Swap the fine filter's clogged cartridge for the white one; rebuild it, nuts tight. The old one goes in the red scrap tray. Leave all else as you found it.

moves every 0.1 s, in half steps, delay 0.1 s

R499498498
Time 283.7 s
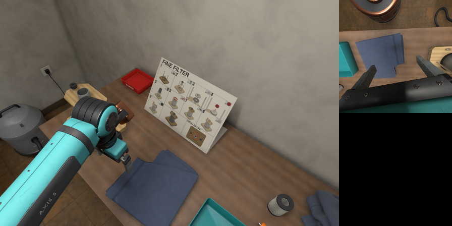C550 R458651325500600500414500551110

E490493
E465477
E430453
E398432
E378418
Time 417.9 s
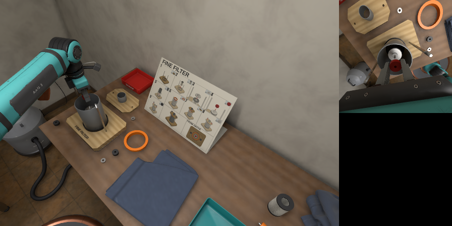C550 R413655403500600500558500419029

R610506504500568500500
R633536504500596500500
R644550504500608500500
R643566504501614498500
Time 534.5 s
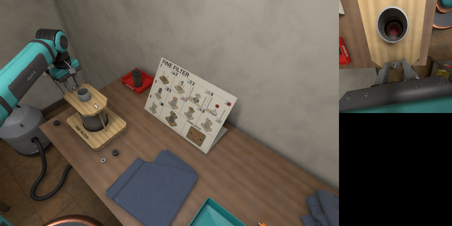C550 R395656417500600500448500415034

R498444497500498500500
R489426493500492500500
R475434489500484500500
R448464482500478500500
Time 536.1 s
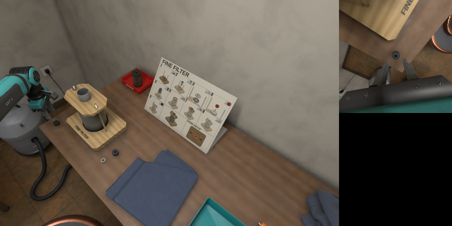C550 R358692406500600500508500400039

R500540496500490500500
R502518496500494502500
R500510498
R500504498500498500500
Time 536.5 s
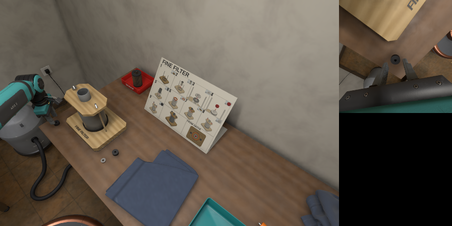C550 R358699405500600500515500401039

hold
hold
hold
R502516498
R502534498
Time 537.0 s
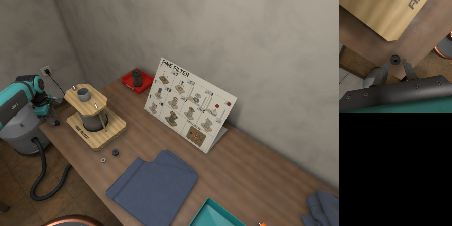C550 R358700405500600500516500401039

R500544498
R500538498
R501524496
hold
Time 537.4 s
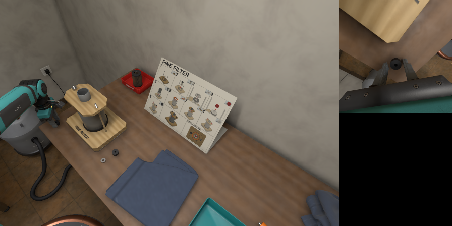C550 R358707406500600500516500401039

hold
hold
R500496498500500500460
hold
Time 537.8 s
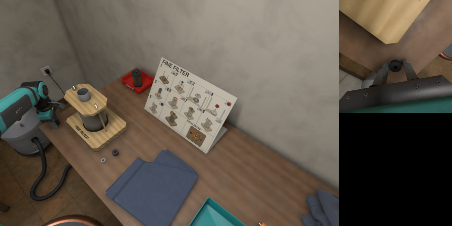C550 R358709405500600500516500401039

hold
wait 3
R500468498
R500434498
R500390498502500500500
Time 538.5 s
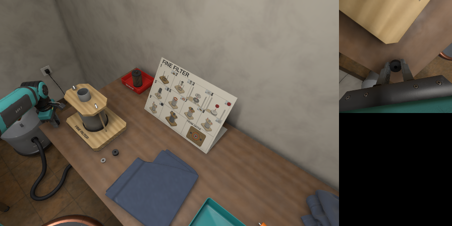C550 R358708405500600499516499401027

R501366496
R506348499500494500500
R512344502500488500500
R529348507500472500500
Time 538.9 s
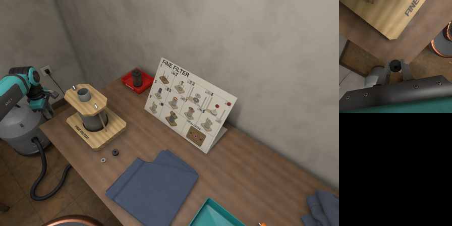C550 R358686405500600500516500401027

R546354513500460500500
R570364518498450500500
R591376524498448499500
R608394531499446497500
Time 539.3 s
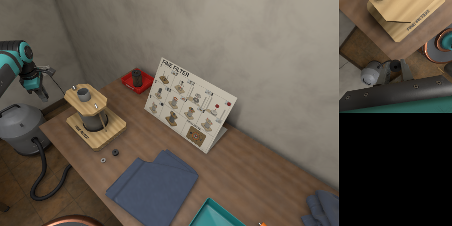C550 R365659408499600501537501407027

R620410534501448498500
R612428532499454497500
R597444527500462497500
R569462517500472497500
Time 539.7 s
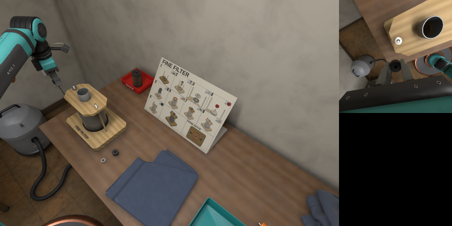C550 R385642414499600500565501424027

R545476510501482499500
R525486503500490500500
R513490502
hold
